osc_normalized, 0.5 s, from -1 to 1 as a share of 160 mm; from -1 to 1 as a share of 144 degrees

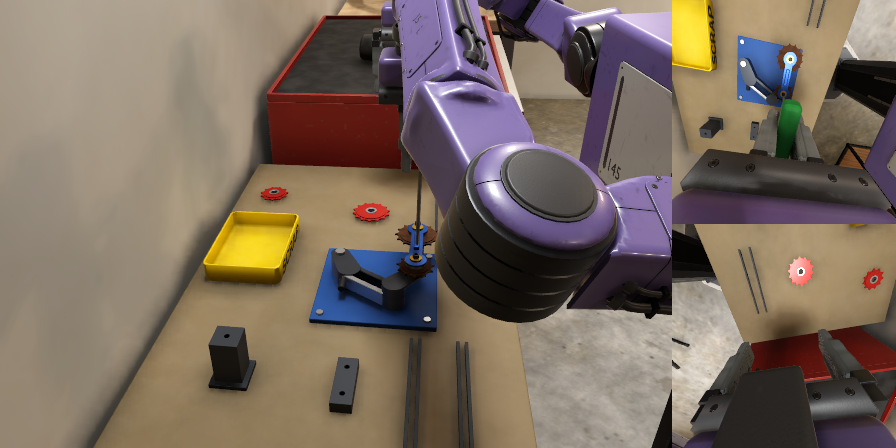R 333 -350 195, 0 0 -100, 98 -18 0, 94. L 367 -49 205, 0 0 -100, -98 18 0, 21. Base. Camera 479 593 506, -2 -86 -51, -100 4 -3

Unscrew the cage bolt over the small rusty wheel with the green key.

[0.000, 0.000, 0.000, 0.000, 0.000, 0.000, -1.00, 0.002, -0.001, -0.067, 0.000, 0.000, 0.000, 1.00, 0.000, 0.000, 0.000]
